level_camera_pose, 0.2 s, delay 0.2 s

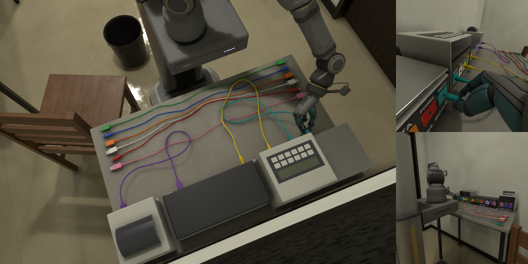R 303 922 345, 23 76 -60, -93 -1 -36, 0, tips 13 31 104, 13 49 105, 6 38 52. Base. Camera 974, -5 94 35, 100 5 0
R576731336523576440407499464000t500500500i500500500m500500500 B500500500

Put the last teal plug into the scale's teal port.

R576731336522576439406499465000t503517493i503483493m500500501
